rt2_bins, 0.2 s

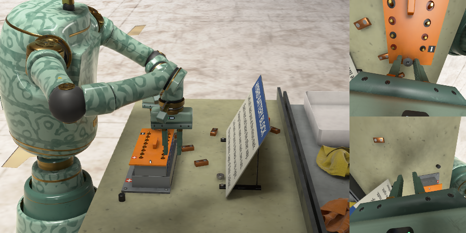R 460 -336 213, 0 1 -100, -100 -4 0, 26. L 370 68 107, -1 -1 -100, -99 16 0, 32. Base. Camera 616 -1701 875, -10 92 -38, 99 10 -2

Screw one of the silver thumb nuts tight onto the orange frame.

0 128 128 128 128 128 128 196 128 128 128 127 130 211 181 128 128 128
